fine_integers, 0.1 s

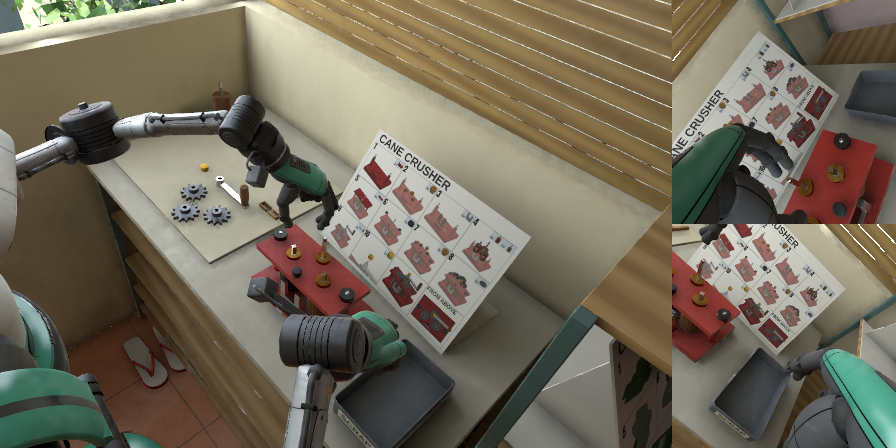R 432 -289 263, 0 1 -100, 98 18 0, 96, tips 15 -12 123, 23 106 124, 6 106 125, -10 40 66, -21 39 60. L 554 -14 257, -1 0 -100, -86 51 1, 42, tips 15 -19 124, 24 -75 125, 6 -75 125, -10 -41 66, -21 -39 60. Base. Camera 157 -503 846, 51 52 -68, 77 -63 9
43181,-28873,26320,-20074,-24068,-46,9600,1505,-1229,12299,2325,10552,12430,588,10614,12531,-977,3996,6631,-2147,3912,5967,55430,-1385,25687,15470,-27271,-89,4157,1526,-1858,12439,2354,-7521,12522,608,-7508,12518,-995,-4062,6596,-2143,-3873,5985,0,0,0

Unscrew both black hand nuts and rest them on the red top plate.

43193,-28834,26327,-20073,-24069,-42,9600,1493,-1193,12310,2312,10562,12425,594,10616,12531,-978,4002,6612,-2132,3911,5961,55445,-1347,25681,15475,-27267,-79,4191,1515,-1849,12437,2356,-7502,12520,611,-7501,12522,-998,-4061,6563,-2119,-3869,5992,781,283,479
